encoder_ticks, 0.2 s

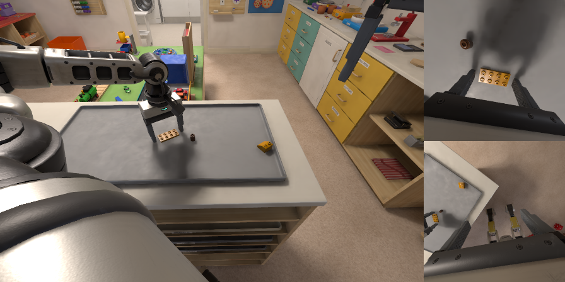R joints 125 10 -95 80 -56 97 -109, 404 8 317, 0 0 -100, 0 -100 0, 110. L joints 68 89 -83 109 -95 76 92, 341 440 22, 0 0 -100, -95 31 0, 81. Torso joints 356. Base. Head 40 46. Camera 102 52 430, 53 45 -72, 64 -76 0
3469,2163,970,2959,1407,3156,805,110,2821,3062,1105,3289,965,2914,3100,81,356,0,0,2048,2505,2570

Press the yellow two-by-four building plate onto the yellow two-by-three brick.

3469,2163,970,2959,1407,3156,805,110,2817,3062,1102,3288,963,2907,3099,81,356,0,0,2048,2503,2570
